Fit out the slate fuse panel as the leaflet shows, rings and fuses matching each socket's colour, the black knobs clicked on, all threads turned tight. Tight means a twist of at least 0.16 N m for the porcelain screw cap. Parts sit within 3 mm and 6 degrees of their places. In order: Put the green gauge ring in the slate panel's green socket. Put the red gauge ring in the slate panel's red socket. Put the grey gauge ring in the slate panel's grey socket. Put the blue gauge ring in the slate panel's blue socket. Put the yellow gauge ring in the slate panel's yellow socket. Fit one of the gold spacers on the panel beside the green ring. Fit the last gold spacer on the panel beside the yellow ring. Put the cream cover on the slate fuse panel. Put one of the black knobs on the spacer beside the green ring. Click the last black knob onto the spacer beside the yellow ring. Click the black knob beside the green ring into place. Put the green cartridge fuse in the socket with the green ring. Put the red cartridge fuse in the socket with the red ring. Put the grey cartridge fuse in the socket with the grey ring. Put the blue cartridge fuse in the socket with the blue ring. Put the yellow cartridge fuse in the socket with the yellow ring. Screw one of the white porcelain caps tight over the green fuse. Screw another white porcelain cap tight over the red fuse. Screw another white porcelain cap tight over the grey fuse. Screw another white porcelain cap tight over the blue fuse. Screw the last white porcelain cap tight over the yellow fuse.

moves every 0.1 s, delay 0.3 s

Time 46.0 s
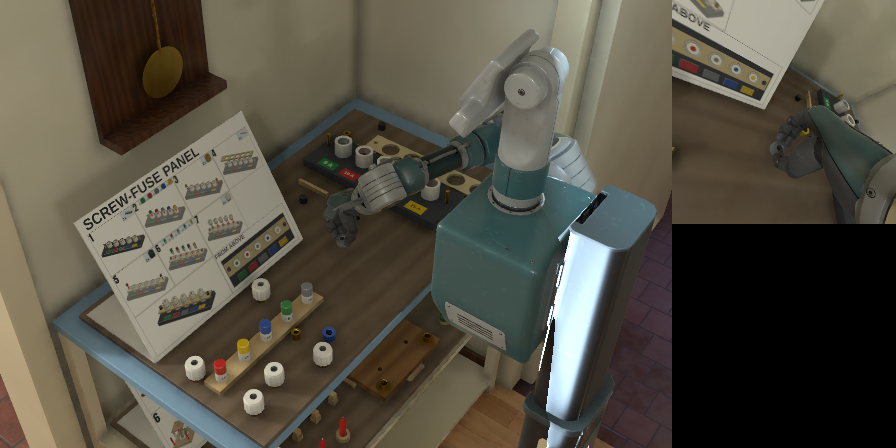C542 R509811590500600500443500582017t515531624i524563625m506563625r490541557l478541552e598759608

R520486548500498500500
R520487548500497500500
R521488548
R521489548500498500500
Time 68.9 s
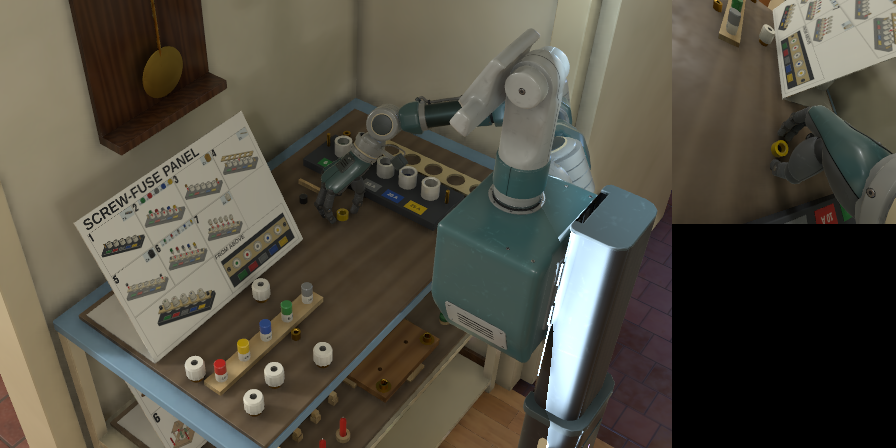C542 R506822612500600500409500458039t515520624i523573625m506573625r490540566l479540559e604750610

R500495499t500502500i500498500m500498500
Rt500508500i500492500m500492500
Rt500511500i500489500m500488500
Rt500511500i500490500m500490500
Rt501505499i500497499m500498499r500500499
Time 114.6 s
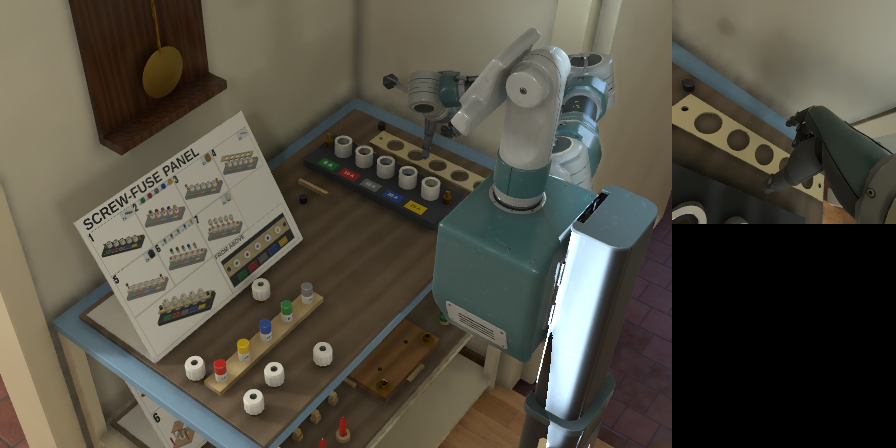C542 R561809655500600500562500579056t515499624i515595625m506543574r490540566l479539560e621737608

R498509499t500503494
R498509499t500501499i500499500
R499510499t500501498i500500499
R499509499t497501498i500500499
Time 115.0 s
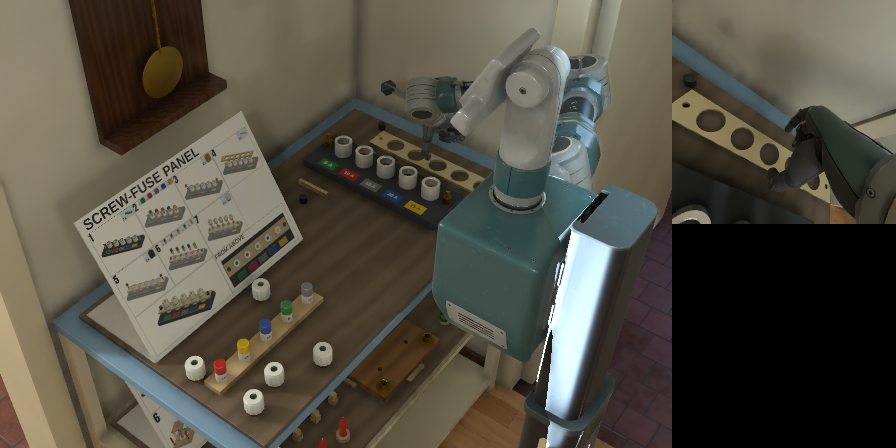C542 R560813656500600500562500579041t515508619i515584618m506543574r490540566l479539560e620739608

R499509499t500500498
R500509499t500500499
R500510499
R501511499
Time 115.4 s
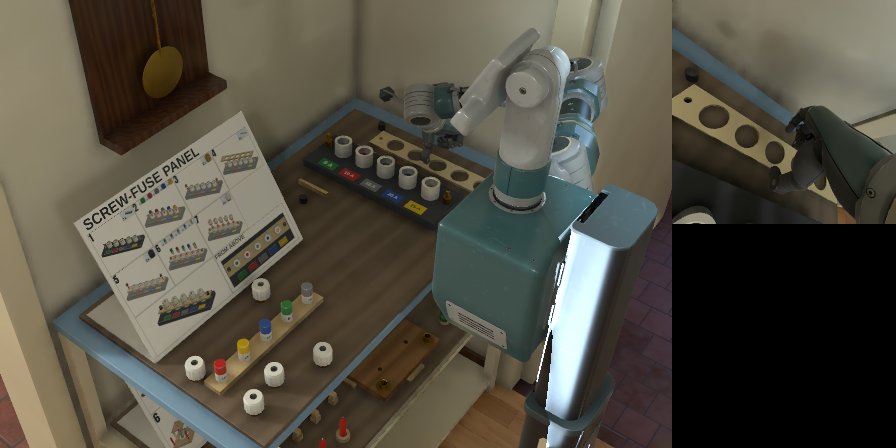C542 R559818656500600500562500579039t514510616i515584616m506543574r490540566l479539560e618740609

R500512499
R500513499
R500510498
hold
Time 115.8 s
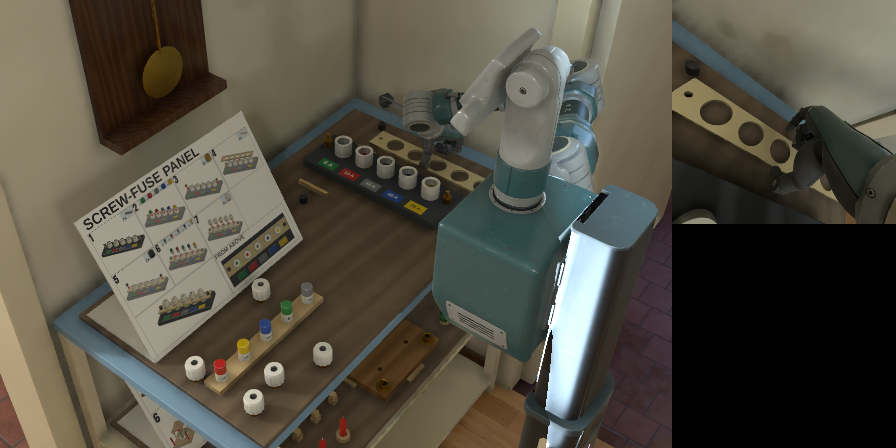C542 R560822656500600500562500579039t515510616i515584616m506543574r490540566l479539560e617742609

R501502499
hold
Rt501499500
hold
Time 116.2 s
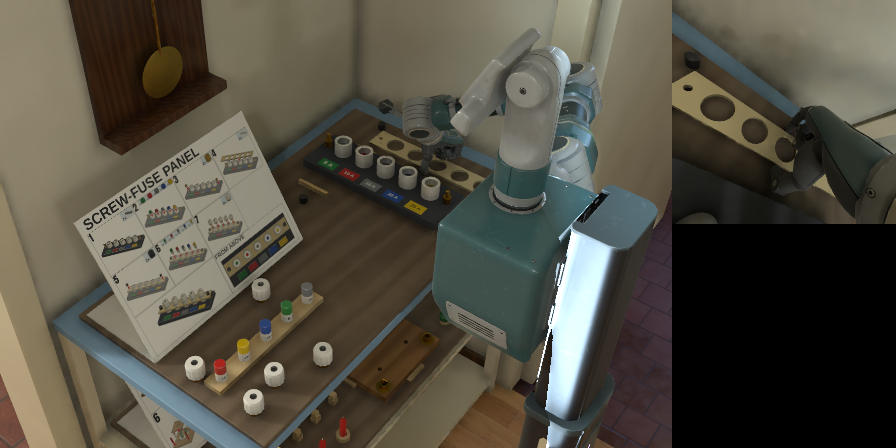C542 R559824656500600500562500579039t515510615i515584616m506543574r490540566l479539560e616743609

hold
R500504498t501505493i500495493
R500506498
R500506499t501505494
R500504499t500501502i500499501
Rt499503503i500496502m500500498r500500499l500500499
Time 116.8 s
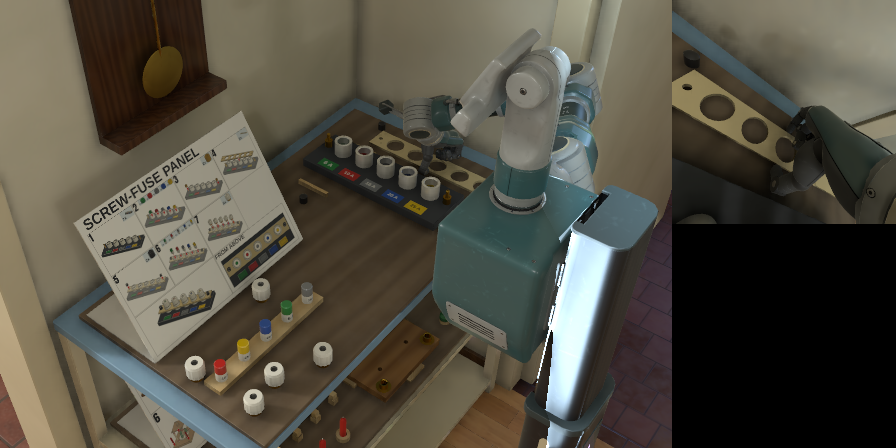C542 R559826656500600499562500579034t515513610i515580610m506543574r490540566l479539560e616743609

R501503498500499500500m500500497r500500497l500500498
R501504498t500504499i501494498m500500497l500500497
Rm500500497r500501498
hold
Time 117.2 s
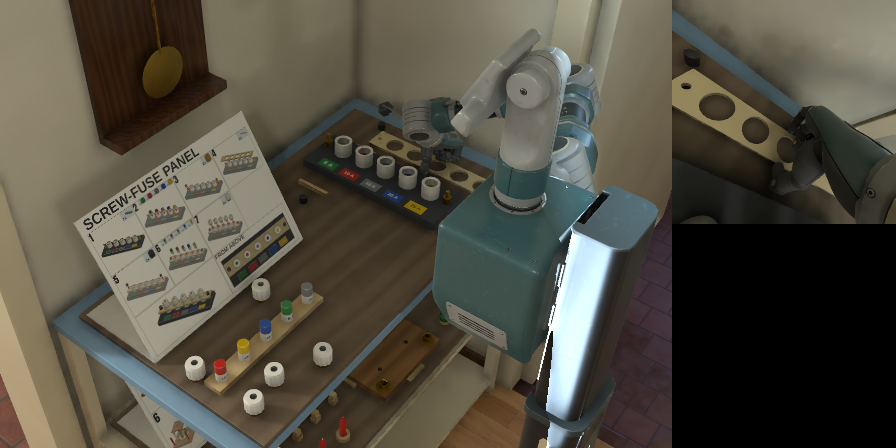C542 R559826656499600500561500579033t515514610i515580611m506543572r490540564l479539558e616744609

Rr500501499l500501499
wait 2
R501500498
R501496498
R501493498
R500491498
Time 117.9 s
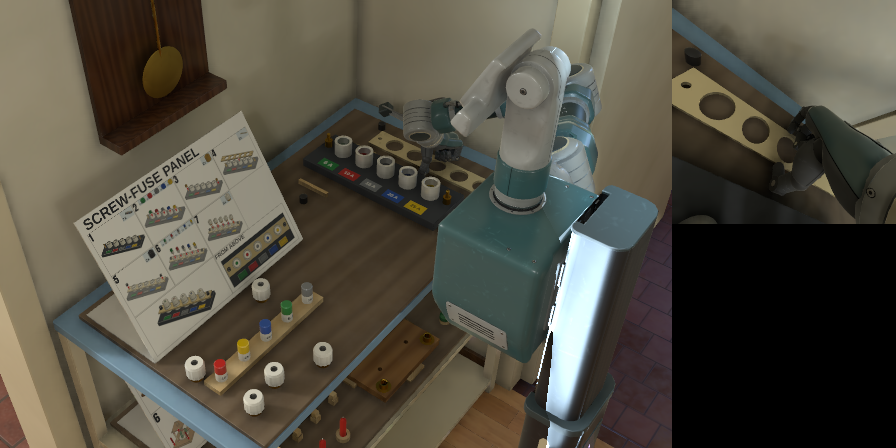C542 R559826656500600500561500579033t516514609i515579609m506543569r490541562l478540556e616744609

R500489498t500505499m500500499r500500499
R500487499t500506499l501500499
R500485499i500495499m500500498r500500498
R500485499t501507499l500501498
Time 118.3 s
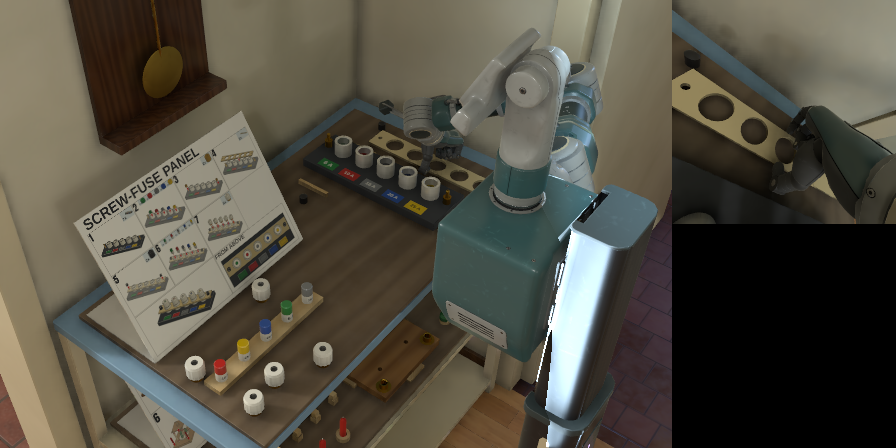C542 R559823656500600500561500579032t516514609i516578609m506544569r490541561l478540556e617743609

R500490499i501493498m500501498r500501498
Rt500508499m500501498
R500499498t500509498i501492497r500501498l500500499
hold
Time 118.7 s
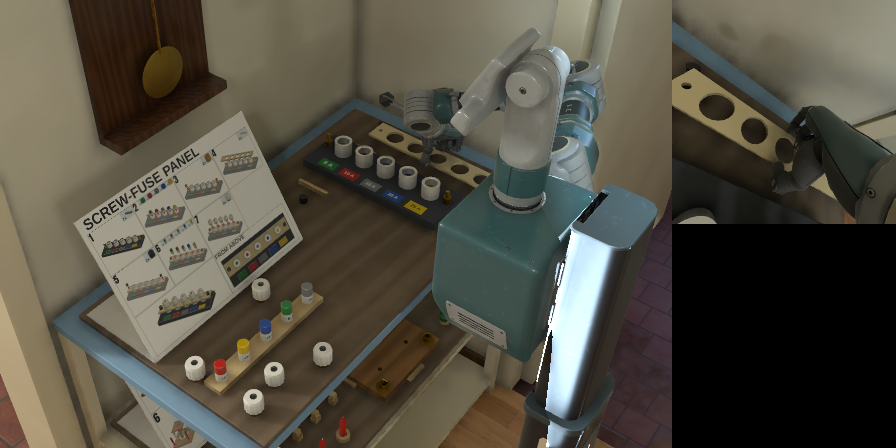C542 R559819656500600500561500579032t516515609i516578609m506544567r490542559l478541554e618741608

Rt500510497i501490497m500500498r500500498l500501498
hold
hold
R499487498
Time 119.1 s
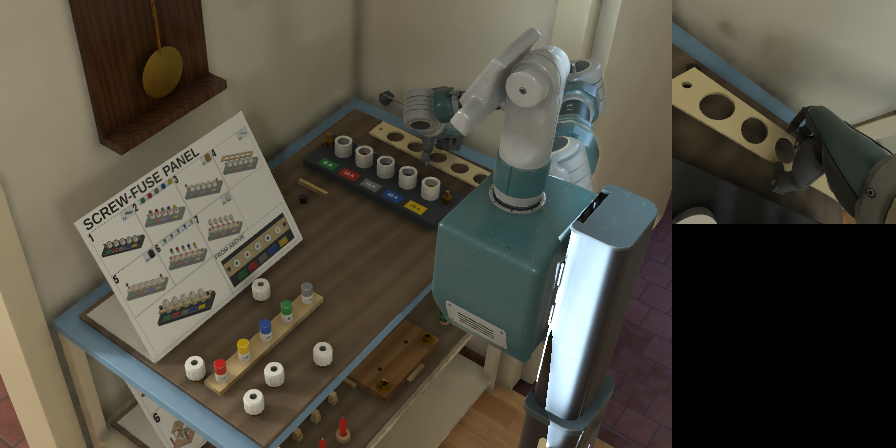C542 R559819656500600500561500579032t516515609i516578609m506545565r490542557l478541552e618741608

R495475497
R481467490500500500500t500511498m500501499r499501499e491492504
R466469483499500499500
R453474479
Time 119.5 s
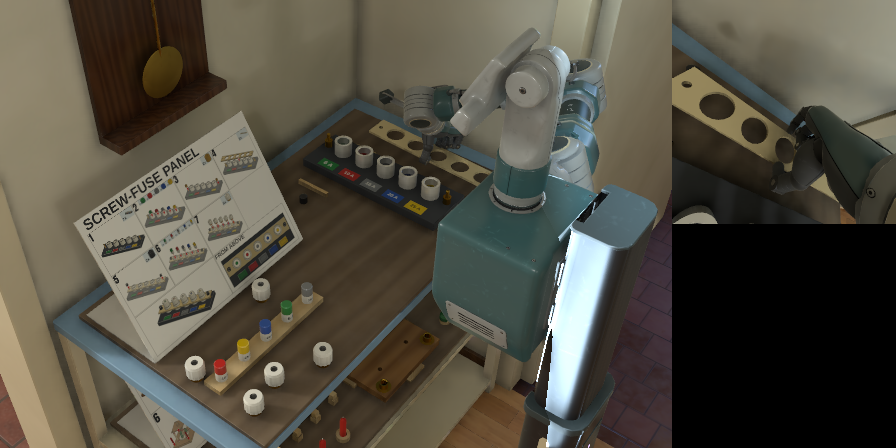C542 R558813655500600500561500579032t516515609i516578609m506545564r490542557l478542552e619740608

R450481478499500499500
R449489479499499499500
R453496481
R467507487
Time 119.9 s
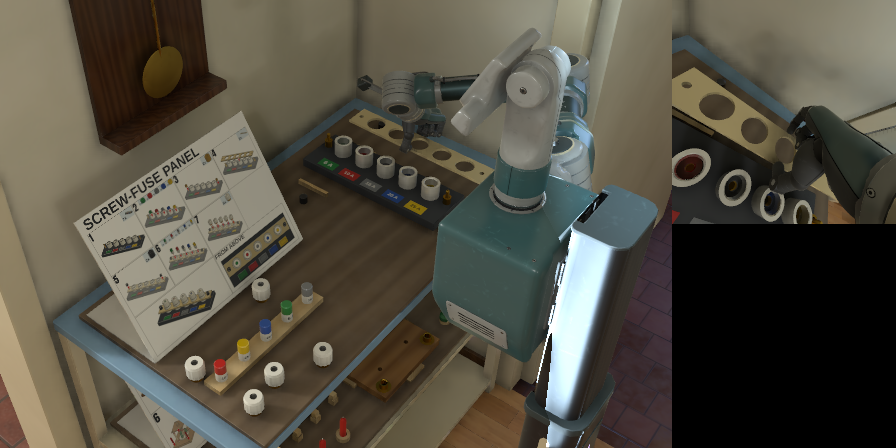C542 R540803647501600499561500579032t516515609i516578609m506545563r489543556l478542551e607740611

R483515493e481506500
R495513497
R499505498500500500500
hold
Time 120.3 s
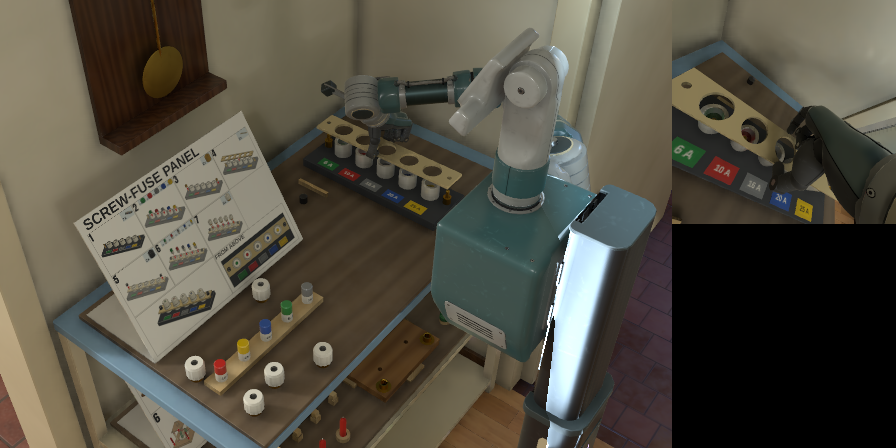C542 R528807643502600498561500580032t516515609i516578609m506545563r489543556l478542551e594743612

hold
hold
hold
hold
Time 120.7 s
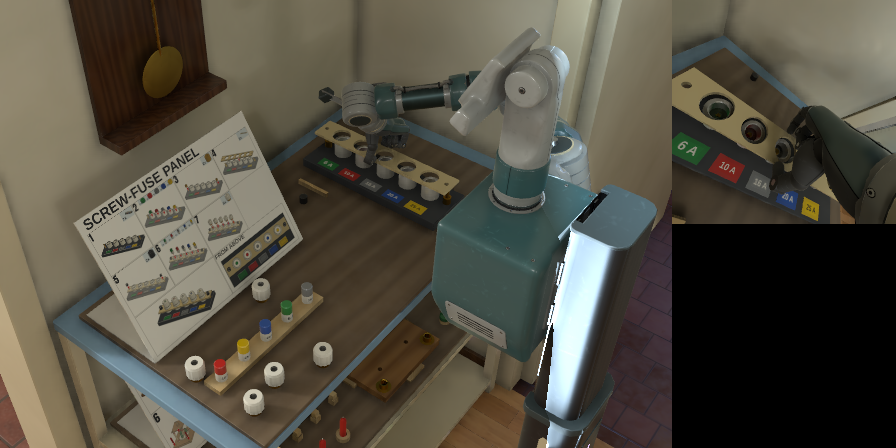C542 R528808643502600498560500580032t516515609i516578609m506545563r489543556l478542551e594743612

R502502500
R503505500
R503508500
R502508499
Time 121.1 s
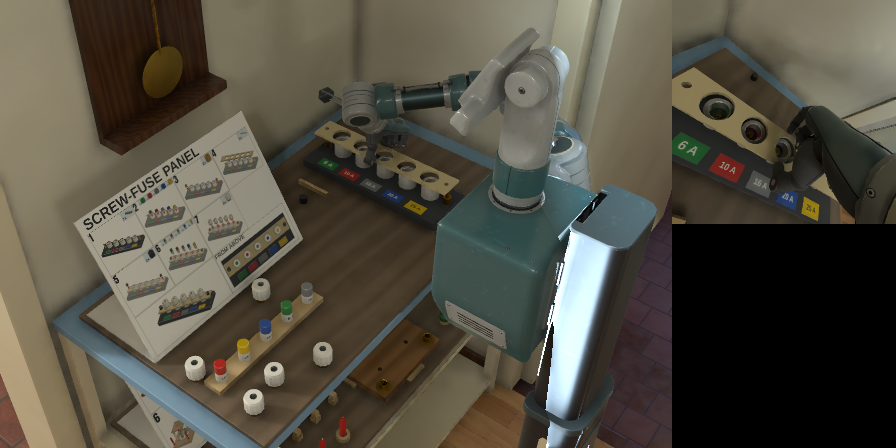C542 R528808643502600498560500580032t516515609i516578609m506545563r489543556l478542551e594743612

R501506499
hold
hold
hold
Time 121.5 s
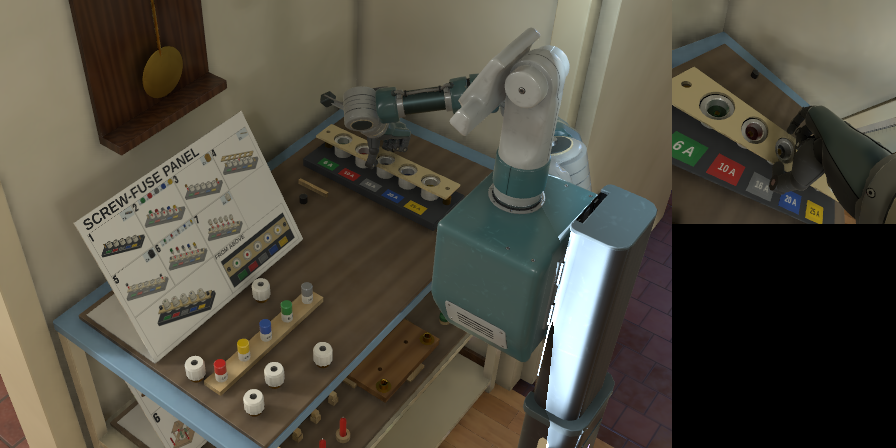C542 R529812643502600498560500580032t516515609i516578609m506545563r489543556l478542551e594745612

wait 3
R500502498
R500505498
R500508499
R500507499
R500504499
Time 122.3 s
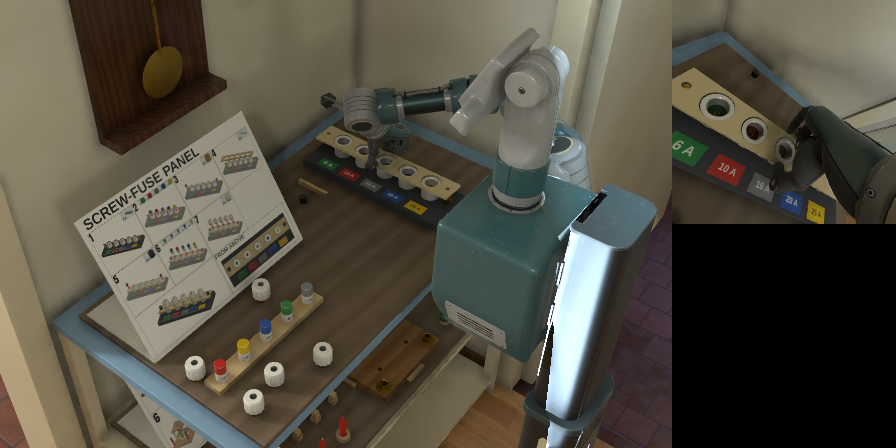C542 R529813643502600498560500580032t516515609i516578609m506545563r489543556l478542551e594745612

hold
hold
Rt501508498i501493498
Rt500503500i500497500
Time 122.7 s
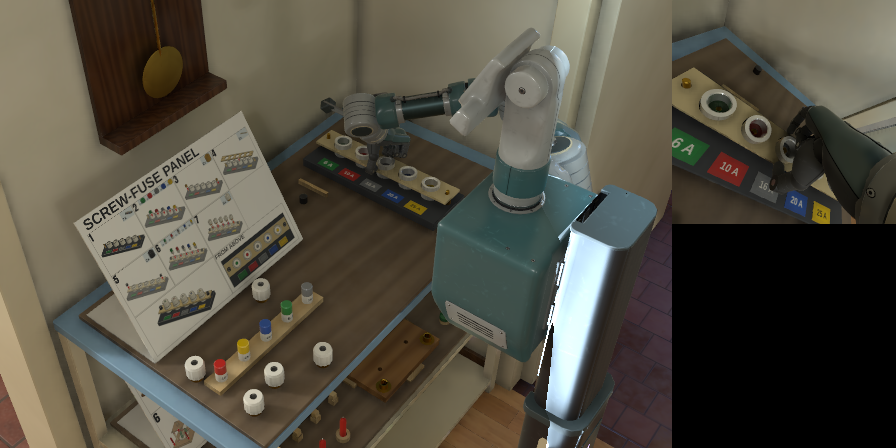C542 R529815643502600498560500580032t516515609i516578609m506545563r489543556l478542551e593746612

Rt500499501i500500501
Rt500499502i500501502
Rt499497504i500503504
Rt500495507i500506508m500499503r500499502l500499502
Rt500494509i500505510m500498507r501497504l500499503
Ri500503507m500498507r500498506l501498505
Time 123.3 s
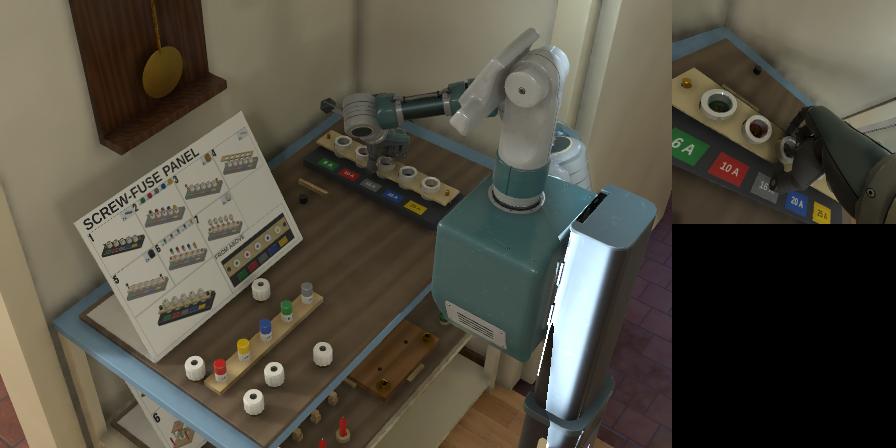C542 R529815644502600498560500580035t515513611i515580612m506545563r489543556l478542551e593746612

Ri500503504m500500506r500500504l501500503
Rm500500504r500500503l500500502
Rm500500503r500500502l500500502
Rt500499501m500500502r500500502
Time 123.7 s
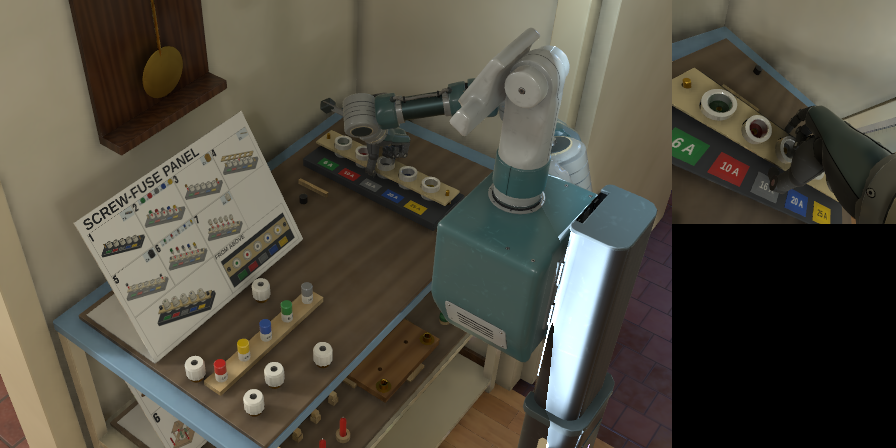C542 R529815643502600498560500580043t515507620i515586622m506543571r490541562l478540556e593746612

Rt500498501r500500502
Rr500500502l501500501
Rt499499500
hold
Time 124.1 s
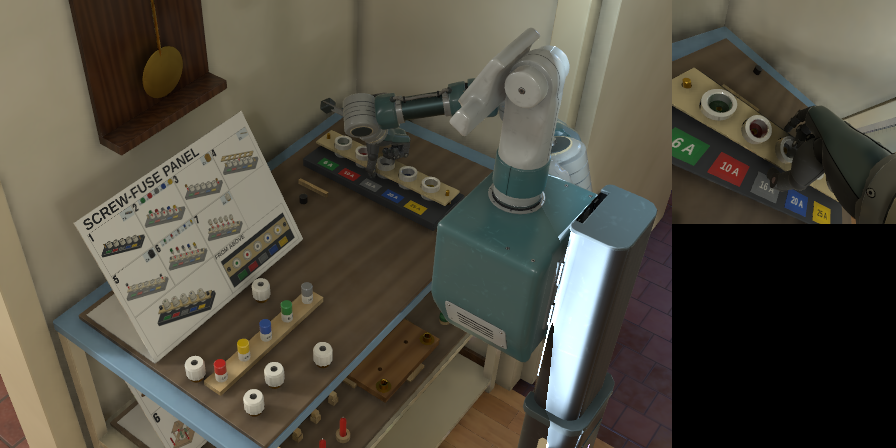C542 R529815643502600498560500580045t515506622i515588623m506544574r490541565l478540558e593746612

R500494498t500499501i500501501l500499501
R501484498
R501474498501500501500t501499501
R501471499502500502500t500499501
R500476499
hold
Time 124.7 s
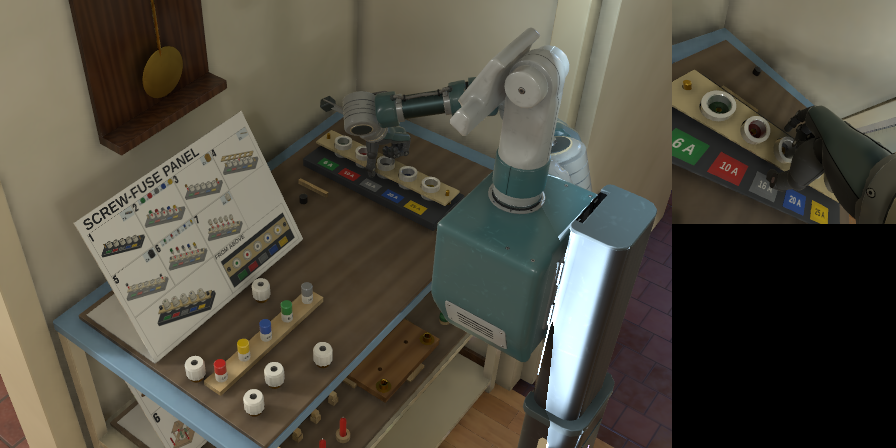C542 R529811643502600498560500580047t515505623i515589624m506544574r490541566l478539559e595744612

hold
hold
R500499498
hold
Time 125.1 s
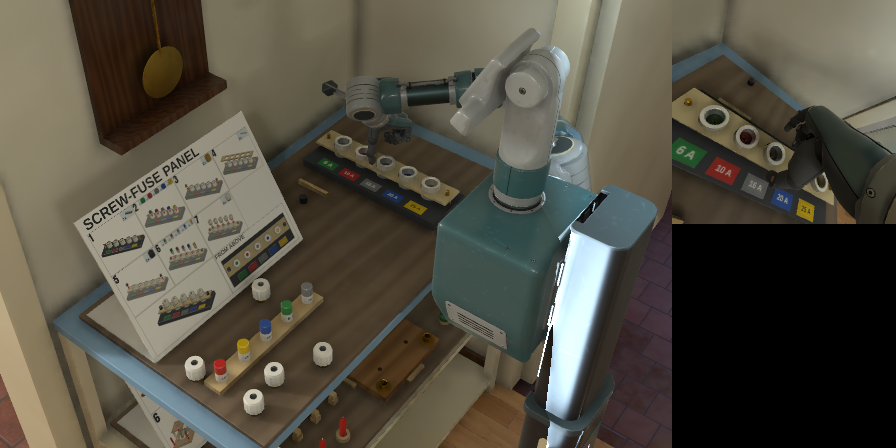C542 R529804644500600500560500580048t515504623i515589624m506544574r490541566l478539559e596742612

Rt500499500i501503501m500500504
Rt500494501i503506502m499502521
Rt500488501i506512502m499523542
Rt500488499i506510500m500555543
Rt500491498i505506499m501552526
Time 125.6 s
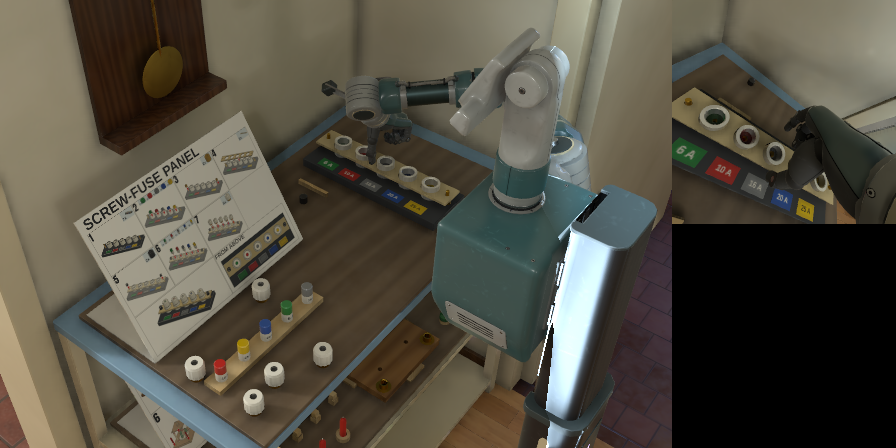C542 R529804643500600500560500580051t515502624i516593625m506543582r490541566l478539559e596742612

Rt500495499i503505499m501537507
Rm501516500
hold
hold
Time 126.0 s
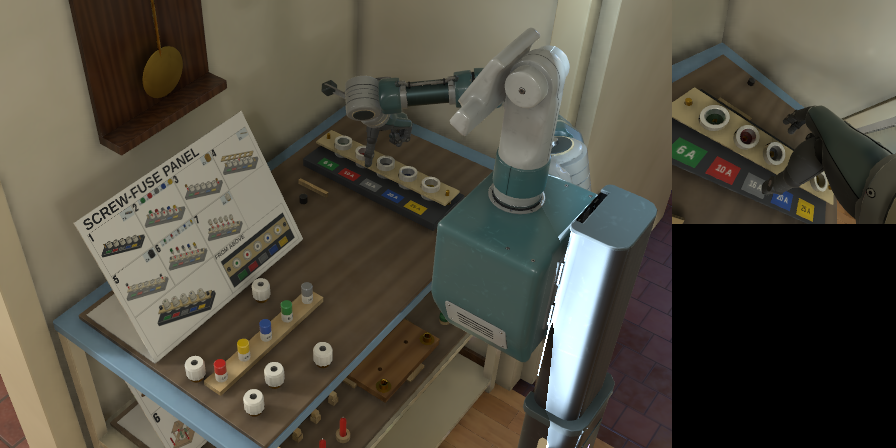C542 R529804643500600500560500580096t515488623i523604625m506599626r490541566l478539559e596742612

R495495497500496500500t500503501i500497501m500497500
R490492494500493500500t500508501i500495501m500495500
R486491493500491500500t500508501i500495501m500495500e496495501
R486495492500491500500i500494500m500495500e495495501
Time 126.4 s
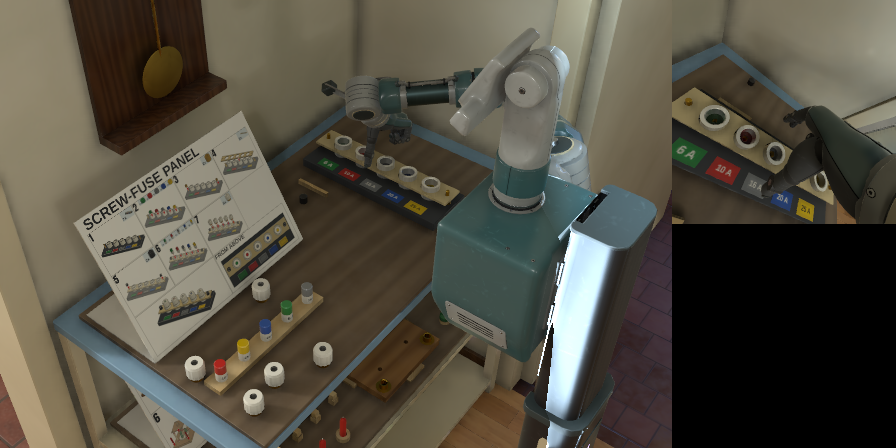C542 R529803643500600500559500581096t515488623i524606624m506605625r490541566l478539559e596742612

R486497493500490500500t500505500i500495500m500495500
R486499492500490500500t500505500i500495500m500495500
R486499493500490500500t500505500i500495500m500495500
R486500492501490501500t500506500i500495500m500495500
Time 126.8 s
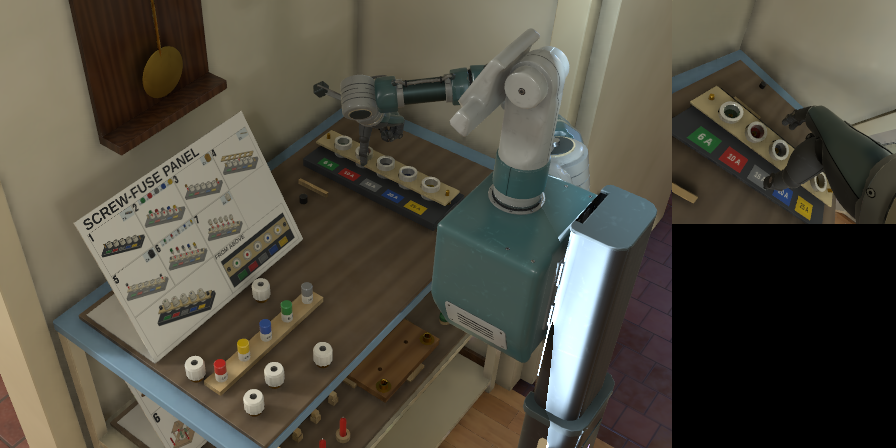C542 R522801641500600499547500589084t515498624i524596625m506597625r490541566l478539559e594741613

R486500493500490501500t500504500i500495500m500495500
R486500492500490500500t500505500i500495500m500495500
R486500493500490500500i500495500m500495500
R486501492500490500500i500499500m500499500
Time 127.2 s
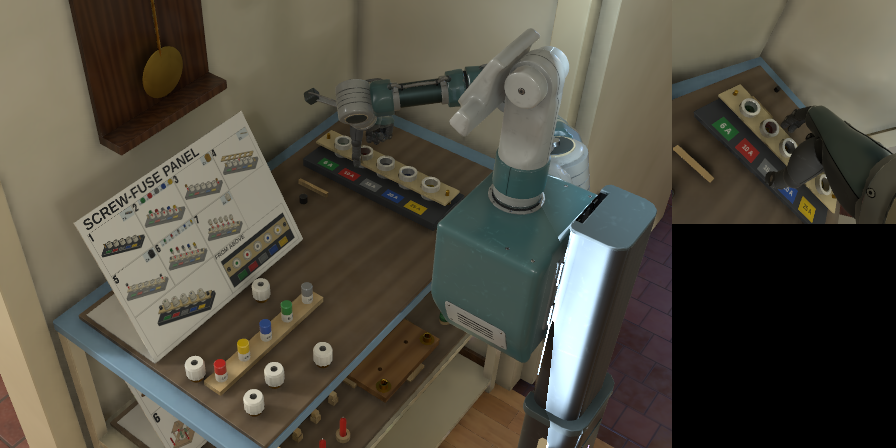C542 R517801638500600500536500593072t515504624i524591625m506592625r490541566l478539559e592741613

R486501493500491500500t501508500i500496500m500496500r500500499l501500499
R486501493500491500500t500505500i500495500m500495500r500499500l501500500
R486502493501490500500t500504500i500495500m500495500
R486502492501490501500t500504500i500495500m500495500r500500501
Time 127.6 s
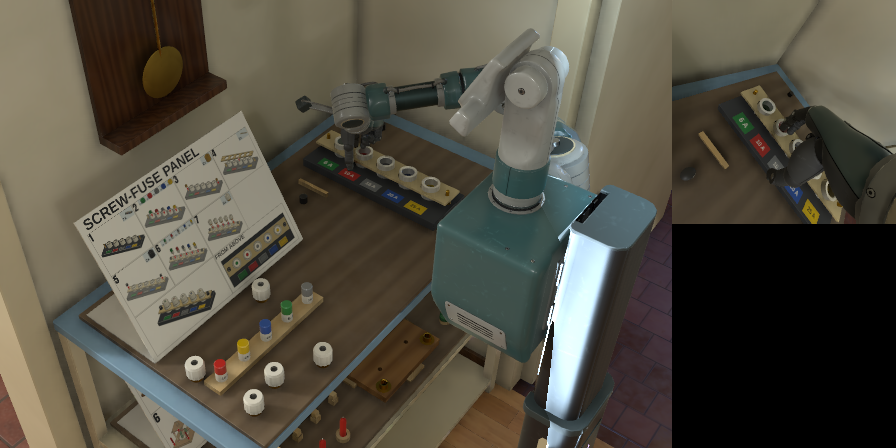C542 R512802636500600499522501597064t515509624i524586625m506588625r490541565l479539559e589741613

R486502492500490501500i500495500m500495500
R486502493500491500500t500504500i500495500m500495500
R486502493500490500500t500504500i500496500m500495500
R486503492500490500500t500502500i500499500m500499500e494498500
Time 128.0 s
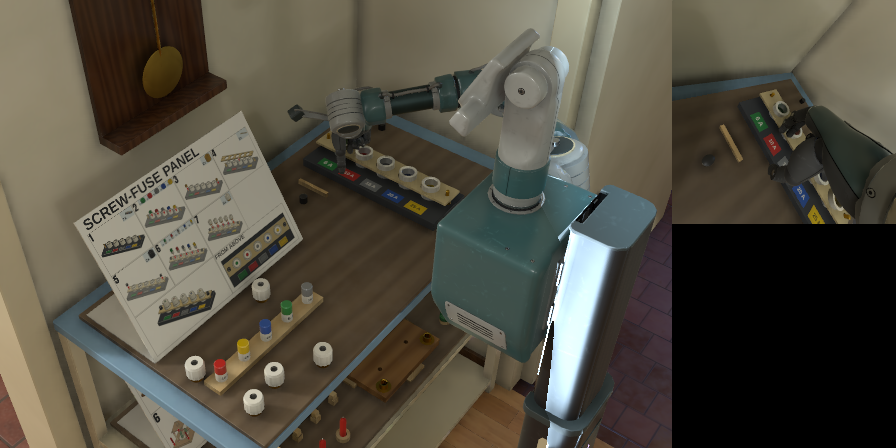C542 R506803633500600500509500600051t515515624i524579625m506581625r490540566l479539559e587742612

R487503492500490500500t500508499i500496499m500496499r500500498l500500499
R486503493500491500500t500503500i500495500m500495500r500500499l499500500
R485503493500490501500t500503500r500500501l500500501
R483505492500488501500t500502500i500497500m500496500r500500501l500500501
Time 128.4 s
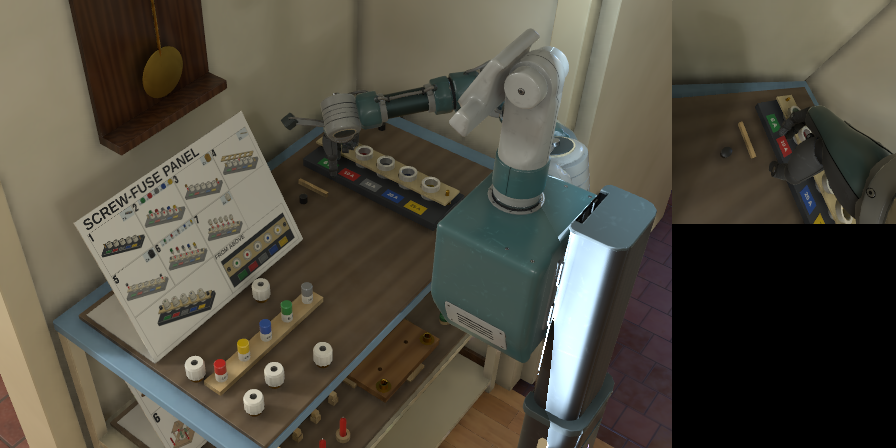C542 R500804631501600500495500600042t515519624i524575625m506576625r490540566l479539559e584742612

R479508489500485500500t500504500i500499500m500499500l501500500
R475512487500483500500t500500501i500499500m500498500
R476516488501484500500t500502500i500499500
R481519491501487501500t500509498i500495499m500495499r500500498l500500498
